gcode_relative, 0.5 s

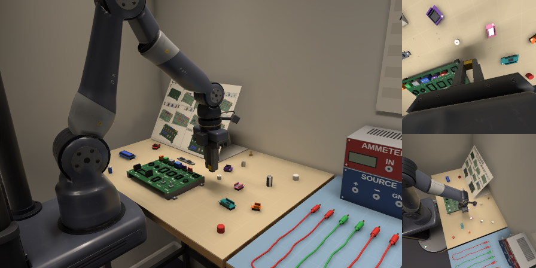R 418 -77 922, 0 -1 -100, -7 -100 1, 18. Base. Camera -193 -690 1315, 65 69 -32, 72 -69 -4

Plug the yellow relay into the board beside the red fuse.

G91 G1 X-18.2 Y49.2 Z-16.4 A0.1 B-0.1 C3.0 S0.0
